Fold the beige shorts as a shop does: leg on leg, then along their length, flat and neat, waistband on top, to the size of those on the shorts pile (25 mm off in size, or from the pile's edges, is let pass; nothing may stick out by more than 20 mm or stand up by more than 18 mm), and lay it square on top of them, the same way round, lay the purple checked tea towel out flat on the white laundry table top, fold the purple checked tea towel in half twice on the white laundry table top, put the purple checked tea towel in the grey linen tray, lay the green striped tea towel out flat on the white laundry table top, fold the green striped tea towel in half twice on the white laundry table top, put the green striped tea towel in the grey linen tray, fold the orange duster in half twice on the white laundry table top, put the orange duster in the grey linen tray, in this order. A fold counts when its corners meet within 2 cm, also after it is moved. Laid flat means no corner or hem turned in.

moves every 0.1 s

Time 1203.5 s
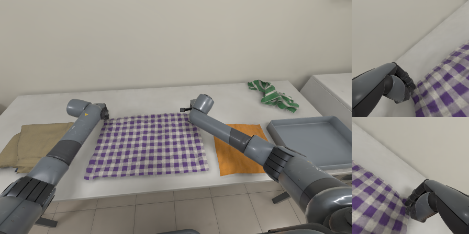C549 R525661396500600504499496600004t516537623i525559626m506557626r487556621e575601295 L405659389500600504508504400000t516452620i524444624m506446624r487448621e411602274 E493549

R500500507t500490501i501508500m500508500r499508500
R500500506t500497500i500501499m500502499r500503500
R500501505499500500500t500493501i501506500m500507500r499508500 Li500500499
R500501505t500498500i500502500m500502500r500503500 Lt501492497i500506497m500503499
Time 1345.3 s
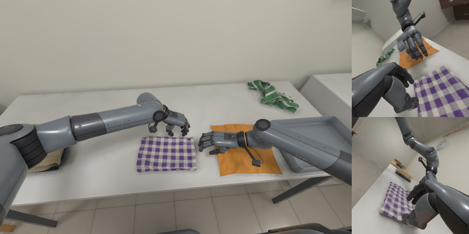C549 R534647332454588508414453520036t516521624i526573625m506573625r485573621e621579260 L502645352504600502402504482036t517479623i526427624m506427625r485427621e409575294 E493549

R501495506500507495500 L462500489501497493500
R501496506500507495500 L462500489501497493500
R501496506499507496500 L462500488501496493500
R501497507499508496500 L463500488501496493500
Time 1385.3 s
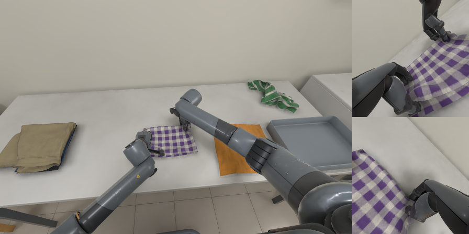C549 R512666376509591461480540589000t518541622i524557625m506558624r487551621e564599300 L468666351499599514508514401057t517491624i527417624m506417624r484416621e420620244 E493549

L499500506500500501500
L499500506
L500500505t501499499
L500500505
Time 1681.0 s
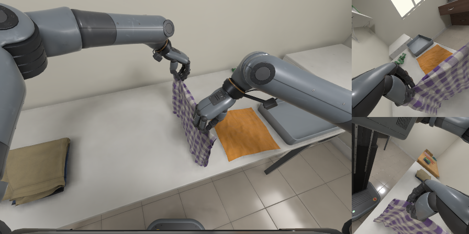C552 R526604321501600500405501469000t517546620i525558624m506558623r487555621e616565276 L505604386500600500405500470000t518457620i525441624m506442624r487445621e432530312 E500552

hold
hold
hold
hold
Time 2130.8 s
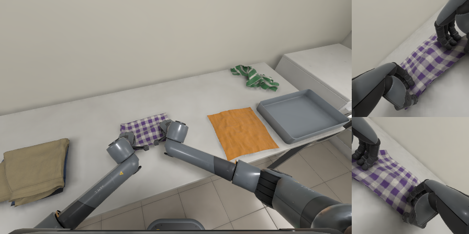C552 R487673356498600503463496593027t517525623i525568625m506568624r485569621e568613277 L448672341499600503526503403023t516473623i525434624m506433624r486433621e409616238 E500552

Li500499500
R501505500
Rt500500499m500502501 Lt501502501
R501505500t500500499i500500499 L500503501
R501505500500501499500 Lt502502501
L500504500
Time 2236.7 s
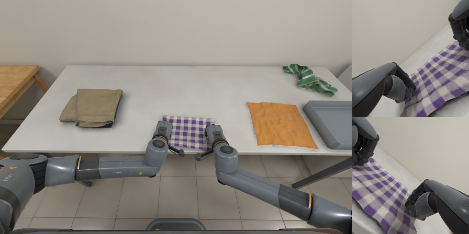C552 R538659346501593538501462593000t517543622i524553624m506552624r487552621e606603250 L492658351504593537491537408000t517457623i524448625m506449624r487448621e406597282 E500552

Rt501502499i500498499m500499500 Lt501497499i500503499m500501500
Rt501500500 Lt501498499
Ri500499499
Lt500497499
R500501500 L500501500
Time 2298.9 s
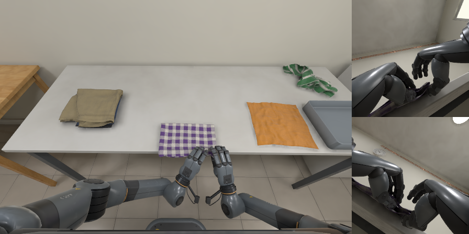C552 R542661325481514597497401514041t517519623i526576625m506577624r485574621e598611244 L532662326557518580490598485000t517463623i524446625m506445624r487452621e441617272 E500552

Rt500502500i500499500m500499500r500498500 L500501499500501500500
Rt500508499i500496500m500497500r500497500
Rt500499500i500499500m500498500r500501500
Rt500498500i500501500
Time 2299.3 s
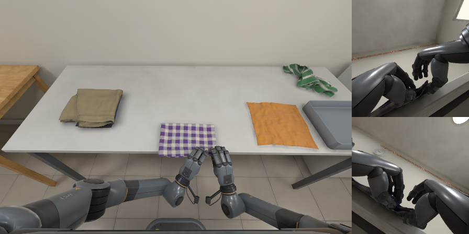C552 R542661325481514597497401514035t517522623i526573625m506575624r485573621e598611244 L532662326557518580490598486000t517463623i524446625m506445624r487452621e441617272 E500552

Ri500502500
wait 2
Rt500501500i500498500m500499500r500499500
R500501500t500503500r500495500
R501502501t501509499i500495499m500498500
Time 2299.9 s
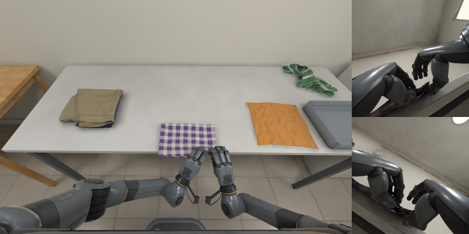C552 R542661325481514597497401514037t517520623i526574625m506574624r485573621e597611244 L532662326557518580490598486000t517463623i524446625m506445624r487452621e441617272 E500552

R501502501t500504500i500496500m500496500r500495500
R500502501500500501500t500503500i500496500m500495500r500495500
R500502501t499502500i499495500m500493500r501494500
R500502500t500502500m500495500r501494500
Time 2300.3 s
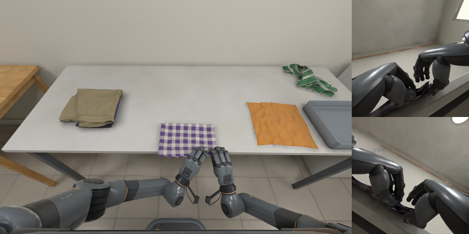C552 R542662325480514597497401514027t517525623i525569624m506569624r486567621e597612244 L532662326557518580490598486000t517463623i524446625m506445624r487452621e441617272 E500552

R500503500t500505500i499494500m500494500r501494500
R500503500t500509500m500495500r500495500
R500503500t500503500i500496500m500495500r501494500
R500503499t500503500i500496500m500495500
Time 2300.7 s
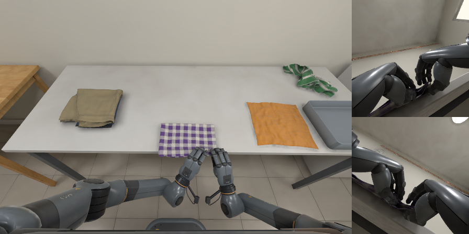C552 R542663325480514597498401514016t517531623i525563624m506563624r486561621e596612245 L532662326557518580490598486000t517463623i524446625m506445624r487452621e441617272 E500552

R500503499t500503500i500496500m500495500r501494500
R500502500i500496500m500495500r501494499
R500501500i500495500m500495500r501494499
R500501500t500503500i500496500m500495500r501494500
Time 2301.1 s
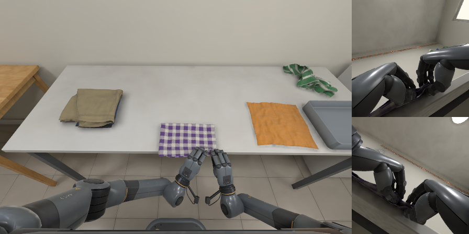C552 R542664325480514597497401514007t517534623i524558625m506557625r487553621e595613245 L532662326557518580490598486000t517463623i524446625m506445624r487452621e441617272 E500552

Rt500504500i500495500m500495500r500495500
Ri500495500m500495500
Rt500505500i500495500m500494500
Rt500506500i499494499m500494499
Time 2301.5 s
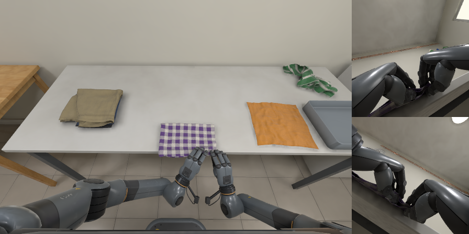C552 R542664325480514597497401514002t517534624i524554625m506553626r487548621e595613245 L532662326557518580490598486000t517463623i524446625m506445624r487452621e441617272 E500552

Rt500503499i499494499m500496499
Rt501512497i499493498m500494497
Rt502519494i499489496m500492496
Rt503525492i499487495m500491496
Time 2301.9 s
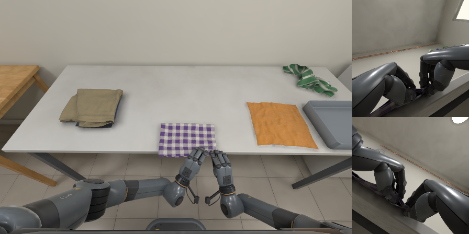C552 R542664325480514597497401514001t516535625i524552625m506552626r487548621e595613245 L532662326557518580490598486000t517463623i524446625m506445624r487452621e441617272 E500552

Rm500491495
Rm500490495
Rt503524491i499487495
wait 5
L500499500r500499500
L500498501t501492497i500504498m500502499r500496500
L500497501t500500499i500497499m500497500r499493500
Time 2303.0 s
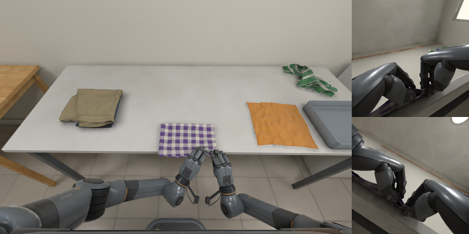C552 R542664325480514597497401514000t516535625i524551625m506552626r487548621e595613245 L532661326557518580490598486001t517463623i524446625m506445624r487451621e441617272 E500552

L501497501t500502501i500495500m500496501r499490500
L501496501t500508501i501490500m500491500r499487501
L501496501t500506501i501494500m500495500r499493500
L500496500t500508500i501492500m500492500r499491500
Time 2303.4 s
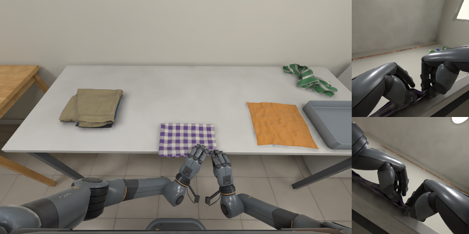C552 R542664325480514597497401514000t516535625i524551625m506552626r487548621e595613245 L533660327557518580490598485014t517468624i525438624m506438624r486438621e440616273 E500552

L500496500t500502500i500498500m500499500r500498500
L500497500t500506500i501494501m500494500r499493500
L499497500t500502500i500498500m500498500r500498500
L497496496t500507500i501493500m500492500r499493500
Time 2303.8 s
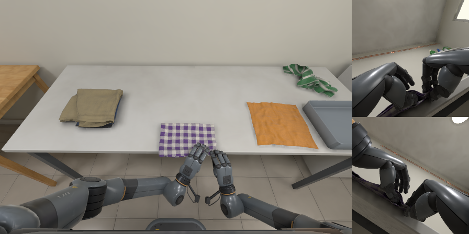C552 R542664325480514597497401514000t516535625i524551625m506552626r487548621e595613245 L533658327557518580490598486024t517474624i525433625m506433624r486433621e439616273 E500552

L494496490t500501500i500499500m500498500r500499500
L490497484t500506500i501494500m500494500r499494500
L486498480t500502500i500498500m500499500r500498500
L485499481501498499500t500507500i501493500m500493500r499493500
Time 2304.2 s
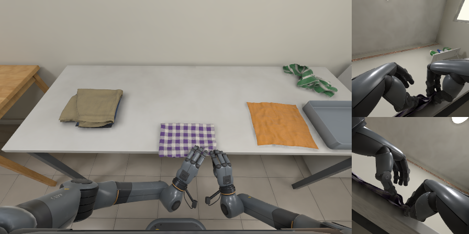C552 R542664325480514597497401514000t516535625i524551625m506552626r487548621e595613245 L528657320557518580489598485034t517478624i526428625m506428625r485428621e432616271 E500552

L485501484501495499500t500502500i500499500m500499500r500499500
L484503484501494499500t500507500i501494500m500494500r499494500
L482504485502493499500t500502500i500499500m500499500r500499500
L480506486502492500500t500507500i501493500m500493500r499493500
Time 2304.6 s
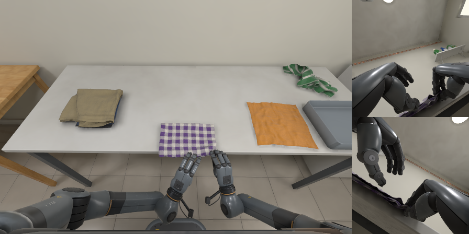C552 R542664325480514597497401514000t516535625i524551625m506552626r487548621e595613245 L521658313550516585492599486044t517483624i526423625m506423625r485423621e428618266 E500552

L479507487501492500500t500501500i500499500m500499500r500499500
L479507490501492499500t500506500i501493500m500494500r499494500
L479508494502492499500t500502500i500499500m500499500r500499500
L479508497502491499500t500507500i501493500m500493500r499493500
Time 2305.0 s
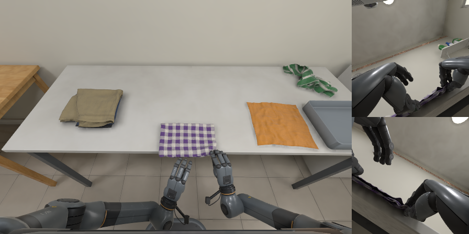C552 R542664325480514597497401514000t516535625i524551625m506552626r487548621e595613245 L511661309539514591494599488053t516488624i527418625m506419625r484419621e427619260 E500552

L478508499502490499500t500502500i500499500m500498500r500498500
L478508500502490500500t500507500i501494500m500493500r499493500
L478508500502490500500t500502500i500498500m500498500r500498500
L477508502502490499500t500507500i501493500m500493500r499493500
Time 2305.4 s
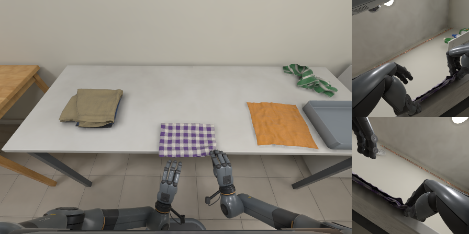C552 R542664325480514597497401514000t516535625i524551625m506552626r487548621e595613245 L501665309525510596497599490063t516493624i527414625m506413625r484413621e427621255 E500552

L477508504502490499500t500502500i500497500m500498500r500498500
L479508505502491500500t500507500i501493500m500493500r499493500
L481507505502492500500t501503500i500497500m500497500r500497500
L485505504501494500500t501508500i501493500m500492500r499492500
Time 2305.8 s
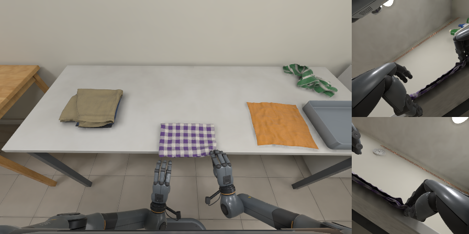C552 R542664325480514597497401514000t516535625i524551625m506552626r487548621e595613245 L491668312512507599499600493074t516499624i528408625m506408625r483407622e430622252 E500552

L490504503500495500500t500507500i501493500m500493500r499493499
L495502502
hold
hold
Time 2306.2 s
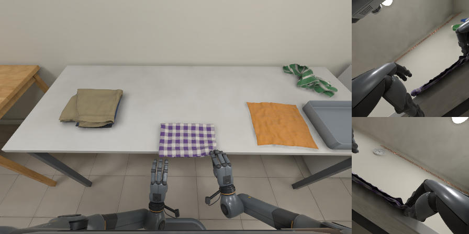C552 R542664325480514597497401514000t516535625i524551625m506552626r487548621e595613245 L488669313508507599499600493088t517505624i528401625m506401625r483401621e430622252 E500552

L500500500
L500500501r500501500
L500499506t500496501i500503501m500501500
L501498512t500499500i500502500
L502496518t500498500
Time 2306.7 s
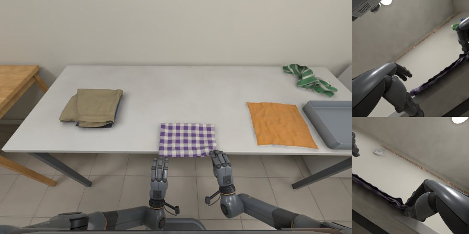C552 R542664325480514597497401514000t516535625i524551625m506552626r487548621e595613245 L488668316508507599499600493085t517504624i528403625m506401625r483401621e431622253 E500552

L502495522t500501499m500502500r500502500
L502495521t500499500m500501500
L501494517t500494501i500503501m500503500r500504500
L501493511t500499500i500501500m500499500
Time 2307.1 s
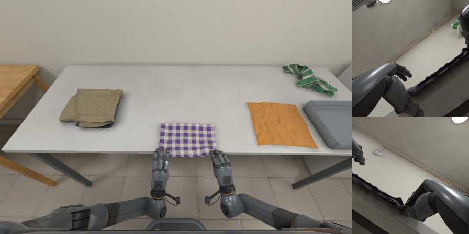C552 R542664325480514597497401514000t516535625i524551625m506552626r487548621e595613245 L489666324508507599499600493081t517501624i528404625m506403625r483404621e431621257 E500552

L500493508t500497500i500502500m500501500r500505500
L500492506t500502499i500499499m500502500
L500491504499500500500t500498500i500503500m500505500r501505500
L500493502t500498500i500504500r500504501
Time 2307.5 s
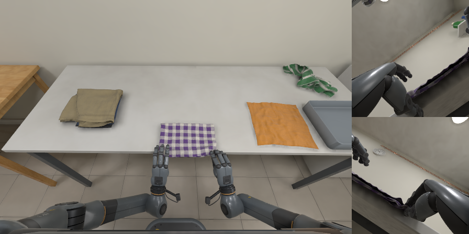C552 R542664325480514597497401514000t516535625i524551625m506552626r487548621e595613245 L489662327508508599499600492078t517500624i528405625m506406625r483409621e428620258 E500552

L499495501499500500500t500494500i499507500m500505500r501506500
L500497501t500492500i500504500m500505500
L500498501499500500500t500491500i499506500m500507500r500505500
L500498501498500500500t500493500m500505500r500505500
